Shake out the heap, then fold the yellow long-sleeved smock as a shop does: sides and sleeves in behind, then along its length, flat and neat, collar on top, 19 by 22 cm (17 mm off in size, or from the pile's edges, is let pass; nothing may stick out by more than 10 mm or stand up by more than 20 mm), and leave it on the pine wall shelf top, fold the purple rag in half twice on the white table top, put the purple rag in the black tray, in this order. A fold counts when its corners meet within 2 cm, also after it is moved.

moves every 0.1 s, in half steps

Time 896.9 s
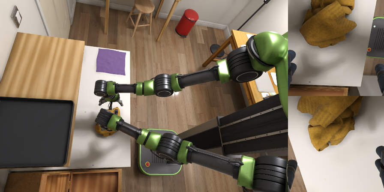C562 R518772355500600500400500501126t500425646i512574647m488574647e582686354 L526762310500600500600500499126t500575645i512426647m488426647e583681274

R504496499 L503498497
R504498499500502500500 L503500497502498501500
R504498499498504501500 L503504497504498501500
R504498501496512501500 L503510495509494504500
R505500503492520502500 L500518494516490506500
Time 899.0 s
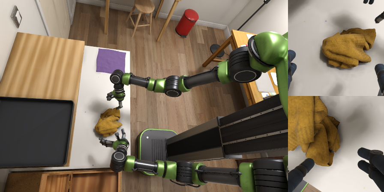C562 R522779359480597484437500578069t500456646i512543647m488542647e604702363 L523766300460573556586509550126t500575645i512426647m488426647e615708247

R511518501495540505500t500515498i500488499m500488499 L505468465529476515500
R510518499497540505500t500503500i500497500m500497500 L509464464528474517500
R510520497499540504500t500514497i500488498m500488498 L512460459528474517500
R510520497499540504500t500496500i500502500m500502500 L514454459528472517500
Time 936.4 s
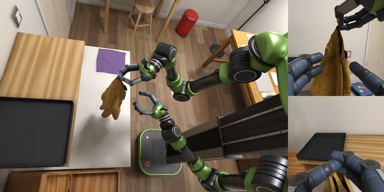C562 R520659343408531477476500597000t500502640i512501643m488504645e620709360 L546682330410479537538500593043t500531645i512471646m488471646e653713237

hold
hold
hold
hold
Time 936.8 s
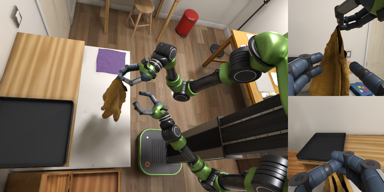C562 R520659343408531477476500597000t500502640i512501643m488504645e620709360 L546682330410479537538500593043t500531645i512471646m488471646e653713237

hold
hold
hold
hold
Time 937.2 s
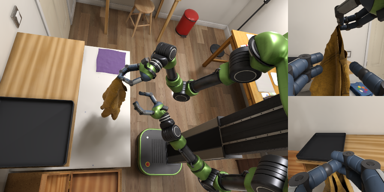C562 R520659343408531477476500597000t500502640i512501643m488504645e620709360 L546682330410479537538500593043t500531645i512471646m488471646e653713237

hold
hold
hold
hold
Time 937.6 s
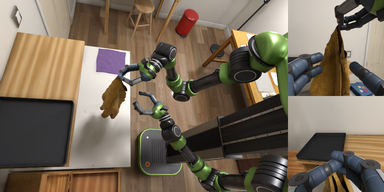C562 R520659343408531477476500597000t500502640i512501643m488504645e620709360 L546682330410479537538500593043t500531645i512471646m488471646e653713237

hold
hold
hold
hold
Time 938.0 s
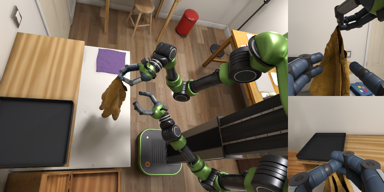C562 R520659343408531477476500597000t500502640i512501643m488504645e620709360 L546682330410479537538500593043t500531645i512471646m488471646e653713237

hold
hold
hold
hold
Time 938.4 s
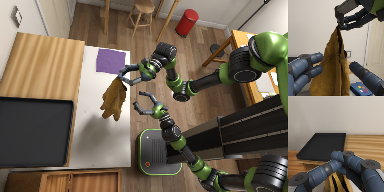C562 R520659343408531477476500597000t500502640i512501643m488504645e620709360 L546682330410479537538500593043t500531645i512471646m488471646e653713237

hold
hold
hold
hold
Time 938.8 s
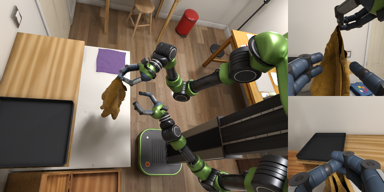C562 R520659343408531477476500597000t500502640i512501643m488504645e620709360 L546682330410479537538500593043t500531645i512471646m488471646e653713237

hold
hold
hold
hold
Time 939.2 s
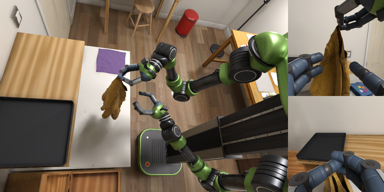C562 R520659343408531477476500597000t500502640i512501643m488504645e620709360 L546683330410479537538500593043t500531645i512471646m488471646e653713237

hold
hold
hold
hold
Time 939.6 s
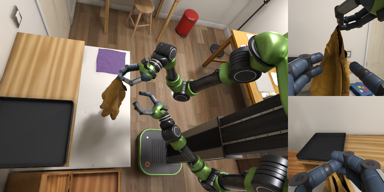C562 R520659343408531477476500597000t500502640i512501643m488504645e620709360 L546682330410479537538500593043t500531645i512471646m488471646e653713237

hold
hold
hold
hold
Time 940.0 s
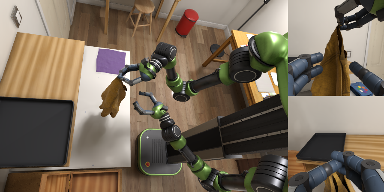C562 R520659343408531477476500597000t500502640i512501643m488504645e620709360 L546682330410479537538500593043t500531645i512471646m488471646e653713237

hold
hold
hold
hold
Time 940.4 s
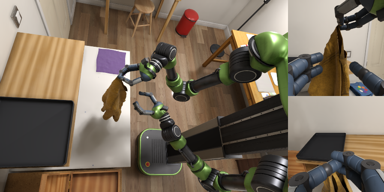C562 R520659342408531477476500597000t500502640i512501643m488504645e620709360 L546682330410479537538500593043t500531645i512471646m488471646e653713237

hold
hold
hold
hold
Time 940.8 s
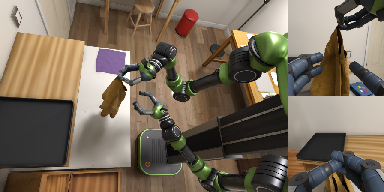C562 R520659343408531477476500597000t500502640i512501643m488504645e620709360 L546682330410479537538500593043t500531645i512471646m488471646e653713237

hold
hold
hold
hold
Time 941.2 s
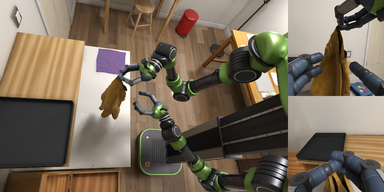C562 R520659343408531477476500597000t500502640i512501643m488504645e620709360 L546682330410479537538500593043t500531645i512471646m488471646e653713237

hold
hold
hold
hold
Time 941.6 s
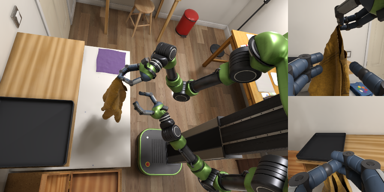C562 R520659342408531477476500597000t500502640i512501643m488504645e620709360 L546682330410479537538500593043t500531645i512471646m488471646e653713237

L500496500t500496500i500505500m500505500
L499496502500498500500t500492500i500507500m500507500
Rm500481489 L491494507499494498500t500493499i500505499m500505499
L487492512499490496500t500498500i500502500m500502500
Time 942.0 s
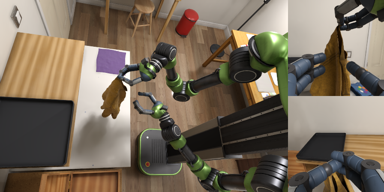C562 R520659342408531477476500597000t500502640i512501643m488504645e620709360 L546682330409480536537500593032t500525645i512476646m488476646e653713237

L481490514499486496500t500496500i500504500m500504500
L477486515499484496500t500497501
L475486515499482496500t500496500i500504500m500504500
L475486515500482494500t500492498i500506499m500506499
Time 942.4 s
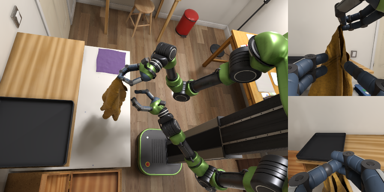C562 R520659343408531477476500597000t500502640i512501643m488503645e620709360 L541681333406482529529500596025t500522645i512479646m488479646e648713241

L475488513500482494500t500482493i500514496m500514496
L472488512500482494500t500497500i500502500m500502500
L472490510499484496500t500506502i500497501m500497501
L471490508499486498500t500510504
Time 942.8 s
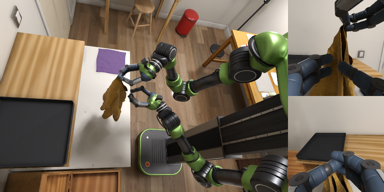C562 R520659343408531477476500597000t500502640i512501643m488503645e620709360 L536679335403485519519500598012t500514644i512485645m488485645e643713246

L471492506i500496501m500496501
L470492504
L469494502
L469496502
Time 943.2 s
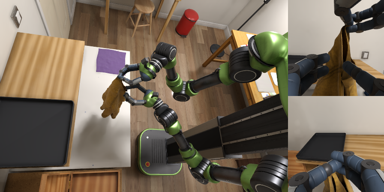C562 R520659343408531477476500597000t500502640i512501643m488503645e620709360 L531678336402486515515500599021t500520645i512481646m488481646e640713250

L471496502
L473496501
L482498501
L488498501
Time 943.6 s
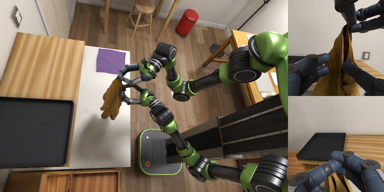C562 R520659343408531477476500597000t500502640i512501643m488503645e620709360 L526678337402486515515500599021t500520646i512481646m488481646e637712253

hold
hold
hold
hold
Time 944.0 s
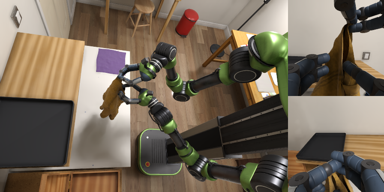C562 R520659343408531477476500597000t500502640i512500643m488503645e620709360 L525678337402486515515500599021t500520645i512481646m488481646e636712253

hold
L503498497
L503498495
hold
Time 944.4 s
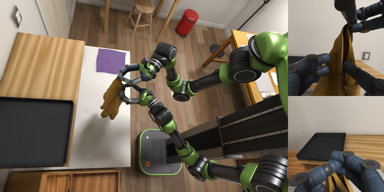C562 R520659343408531477476500597000t500502640i512500643m488503645e620709360 L525678337402486515516500599021t500520645i512481646m488481646e636712253

hold
hold
hold
hold
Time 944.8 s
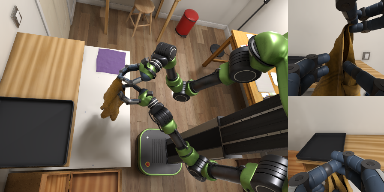C562 R520659343408531477476500597000t500501640i512500643m488503645e620709360 L525678336402486515515500599021t500520645i512481646m488481646e636712253

hold
hold
hold
hold
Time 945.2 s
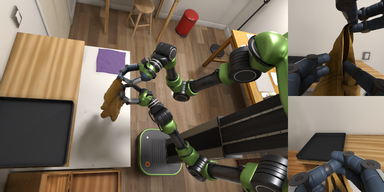C562 R520659343408531477476500597000t500502640i512500643m488503645e620709360 L525678337402486515515500599021t500520645i512481646m488481646e636712253

hold
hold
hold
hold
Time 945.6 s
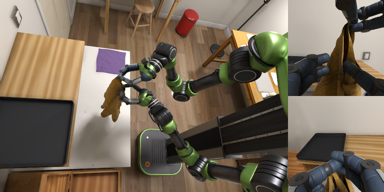C562 R520658342408531477476500597000t500502640i512500643m488503645e620709360 L525678336402486515515500599021t500520646i512481646m488481646e636712253

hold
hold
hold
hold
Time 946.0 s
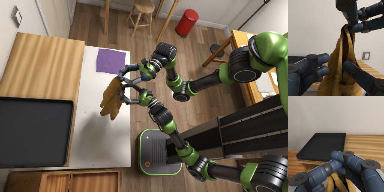C562 R520659343408531477476501597000t500502640i512500643m488503645e620709360 L525678337402486515515500599021t500520646i512481646m488481646e636712253

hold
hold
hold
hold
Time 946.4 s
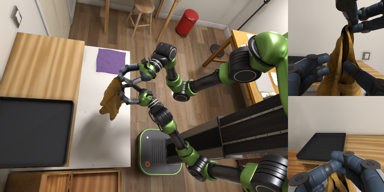C562 R520659343408531477476500597000t500502639i512500643m488504645e620709360 L525678336402486515515500599021t500520646i512481646m488481646e636712253

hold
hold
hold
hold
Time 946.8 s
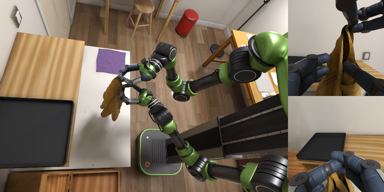C562 R520659343408531477476501597000t500502639i512500643m488504645e620709360 L525678337402486515515500599021t500520646i512481646m488481646e636712253

R504498499501500502500
hold
hold
hold
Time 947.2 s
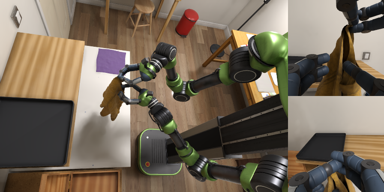C562 R520659343408531477476500597000t500502639i512500643m488504645e620709360 L525678336402486515515500599021t500520645i512481646m488481646e636712253

hold
hold
hold
hold
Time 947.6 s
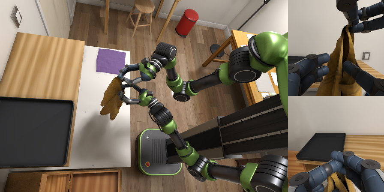C562 R520659343408531477476500597000t500502639i512500643m488504645e620709360 L525678336402486515515500599021t500520645i512481646m488481646e636712253

hold
hold
hold
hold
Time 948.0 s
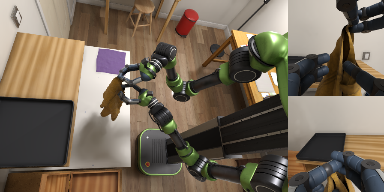C562 R520659343408531477476500597000t500502639i512500643m488504645e620709360 L525678336402486515515500599021t500520646i512481646m488481646e636712253

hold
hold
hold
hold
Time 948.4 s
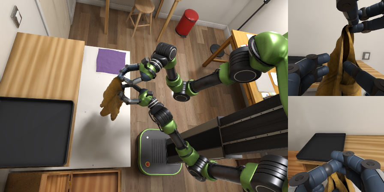C562 R520659343408531477476500597000t500502639i512500643m488504645e620709360 L525678336402486515515500599021t500520645i512481646m488481646e636712253

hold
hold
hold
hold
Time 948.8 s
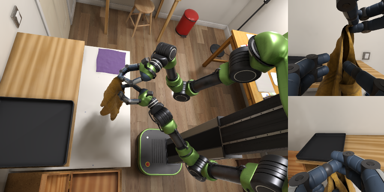C562 R520659343408531477476500597000t500502639i512500643m488504645e620709360 L525678336402486515515500599021t500520646i512481646m488481646e636712253

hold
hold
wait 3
L499498498
L497498497
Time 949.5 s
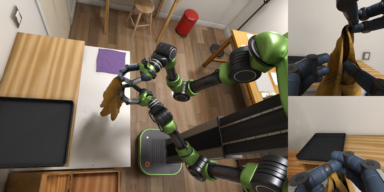C562 R520659343408531477476500597000t500502639i512500643m488504645e620709360 L525678337402486515515500599021t500520646i512481646m488481646e636712253

L493500498
L491500496
L489502497
L489500497
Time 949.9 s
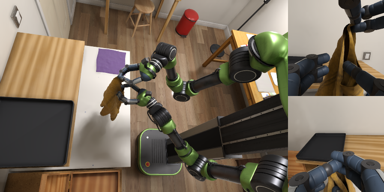C562 R520659343408531477476500597000t500502639i512500643m488504645e620709360 L523678336402486515515500599021t500520645i512481646m488481646e635712254

L491502496
L493500498
L497500497
hold
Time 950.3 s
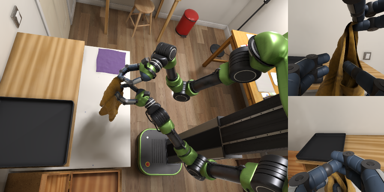C562 R520659343408531477476500597000t500502639i512500643m488504645e620709360 L521678336402486515516500599021t500520645i512481646m488481646e634712254

L501498498
hold
hold
hold
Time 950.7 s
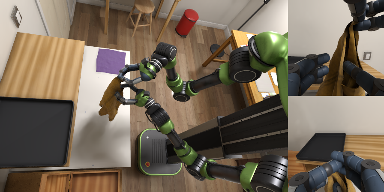C562 R520659343408531477476500597000t500502639i512500643m488504645e620709360 L521678336402486515515500599021t500520645i512481646m488481646e634712254

hold
hold
hold
hold
